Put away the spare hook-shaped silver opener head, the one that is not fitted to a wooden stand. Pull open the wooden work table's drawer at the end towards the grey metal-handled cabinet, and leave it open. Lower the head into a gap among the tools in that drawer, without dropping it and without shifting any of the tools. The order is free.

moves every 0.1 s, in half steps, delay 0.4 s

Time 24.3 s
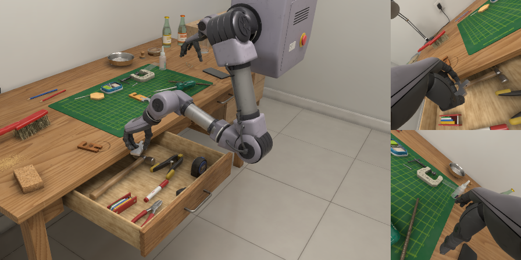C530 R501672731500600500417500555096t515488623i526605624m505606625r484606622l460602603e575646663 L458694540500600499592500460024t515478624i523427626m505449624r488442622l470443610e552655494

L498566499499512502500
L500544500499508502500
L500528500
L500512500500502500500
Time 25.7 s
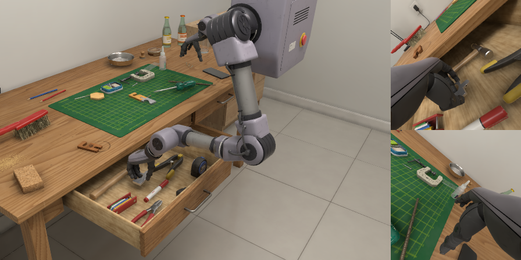C530 R501671731500600500417500555096t515488623i526605624m505606625r484606622l460602603e575647663 L460721540497600498583501445024t515478624i523427626m505449624r488442622l470443610e551655492

L500510500
L500510500
L500510500
L500510500
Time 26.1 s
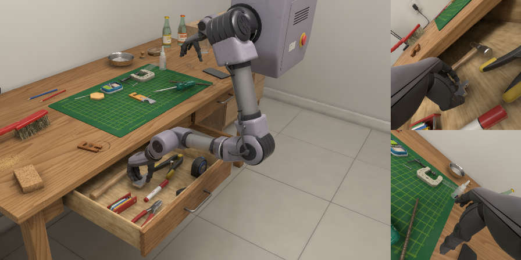C530 R501671731500600500417500555096t515488623i526605624m505606625r484606622l460602603e575647663 L460723540497600498583501445024t515478624i523427626m505449624r488442622l470443610e551655493

L500510500
L500512500
L500512500
L500510500t506469490m500507497r500505498
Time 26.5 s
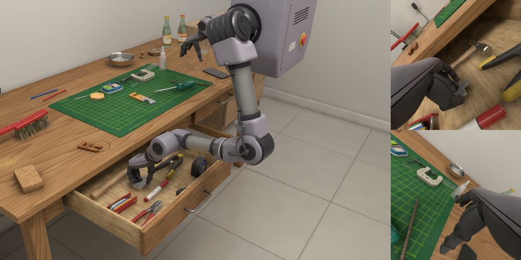C530 R501671731500600500417500555096t515488623i526605624m505606625r484606622l460602603e575647663 L460726540497600498583501445024t515478624i523427626m505449624r488442622l470443610e551656493

L500510500
L500512500
L500500500t504468489r500503499
L503500499
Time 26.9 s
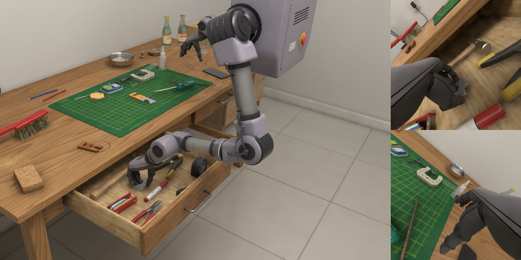C530 R501671731500600500417500555096t515488623i526605624m505606625r484606622l460602603e575647663 L460728540497600498583501445024t515478624i523427626m505449624r488443621l470443610e550656494

hold
hold
hold
hold
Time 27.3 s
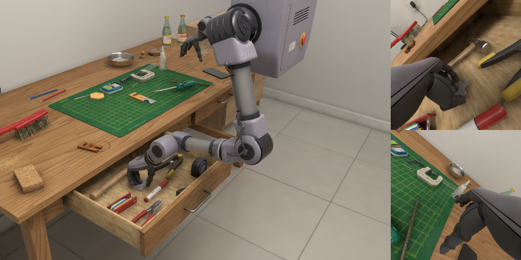C530 R500672731500600500417500555096t515488623i526605624m505606625r484606622l460602603e575646663 L459728540497600498583501445024t516478624i523427626m505450624r488444621l470443610e550656494

L502502501t502477494i499515497m500504498r500502500
L502504501t501493499i500504499m500501499r500501500
Lt500501500i500499500m500499500r500499500
Ll500499500
Lt500501500m500499500r500498500l500498500
Li500499500m500499500r500498500
Lt501503500i500497500m500496500r500496500l499496500
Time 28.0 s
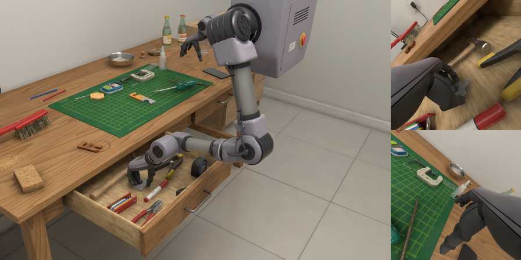C530 R500671731500600500417500555096t515488623i526605624m505606625r484606622l460602603e575646663 L459728540497600498583501445026t516479625i523426626m505449624r488444621l470443610e551656494

L501502498t501505500i501493500m500489501r499490500l499493500
L501496498t500507500i501490500m500485501r499484500l498488500
L501484498t500510499i501487499m500483500r499488501l496483500
L500466500t499509500i501490500m500481501r499486501l497485500
L500448500t499508500i501491500m500482500r499487500l497488500
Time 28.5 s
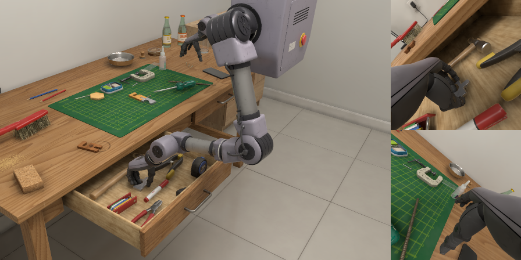C530 R500671731500600500417500555096t515488623i526605624m505606625r484606622l460602603e575647663 L459728540497600498583501445031t515480624i523423626m505446624r488440621l469439610e550656494

L501430498i501494500m500485500r499488500l498490500
L504416497t500502500i500497500
L505408496i500501500
L507408495l500499500
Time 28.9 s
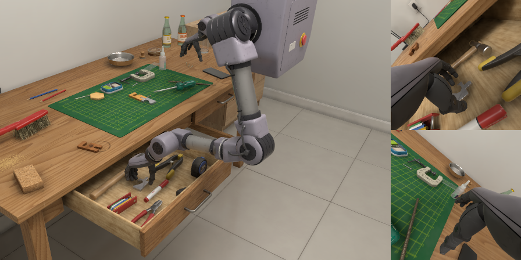C530 R501671731500600500417500555096t515488623i526605624m505606625r484606622l460602603e575647663 L460723540497600498583501445059t515491624i525409625m505424625r486422622l465421610e551655493

L508406493i500503500r500499500
L508410493i500503500
L507424495i500503500
L506440497i500503500
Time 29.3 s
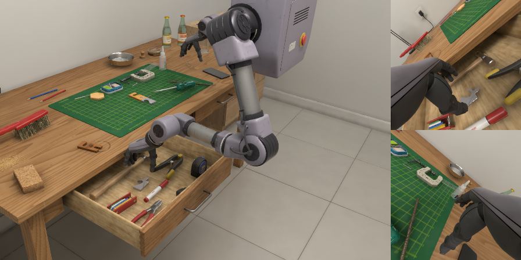C530 R501671731500600500417500555096t515488623i526605624m505606625r484606622l460602603e575646663 L461706539497600498583501445069t515494624i525406626m505413625r486413622l464413610e553653488

L504458497
L503472499i500503500
L501488498
L500496500
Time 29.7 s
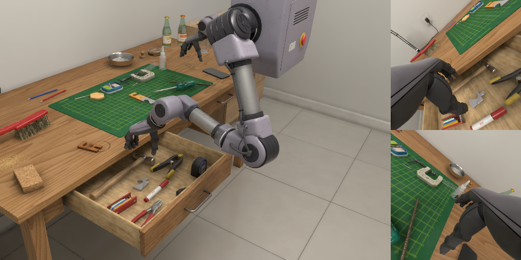C530 R500671731500600500417500555096t515488623i526605624m505606625r484606622l460602603e575646663 L462688538497600498583502445068t515494624i524409626m505413625r486412622l463413610e551650482

hold
hold
hold
hold
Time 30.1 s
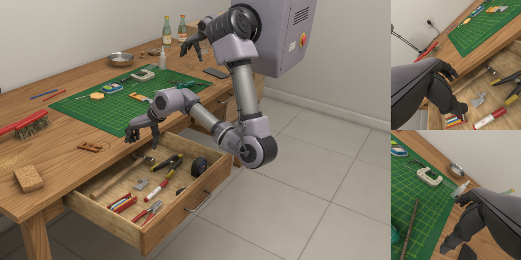C530 R501671731500600500417500555096t515488623i526605624m505606625r484606622l460602603e575646663 L463683537497600498583501445066t515494624i524412625m505413625r486412622l463413610e550650479

hold
hold
hold
hold
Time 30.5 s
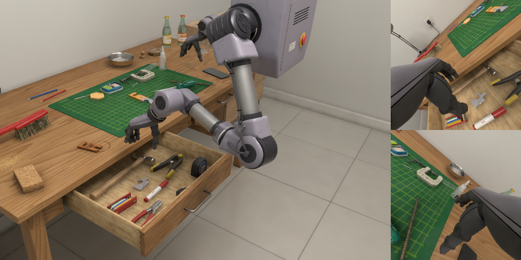C530 R501671731500600500417500555096t515488623i526605624m505606625r484606622l460602603e575647663 L463683537497600498583501445066t515494624i524413625m505413625r486412622l463413610e549650479

hold
hold
hold
hold
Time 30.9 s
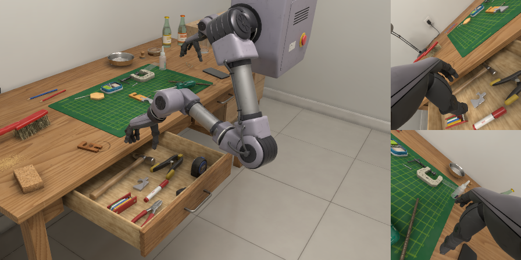C530 R501671731500600500417500555096t515488623i526605624m505606625r484606622l460602603e575647663 L463683537497600498583501445066t515494624i524413625m505413625r486412622l463413610e549650479

done
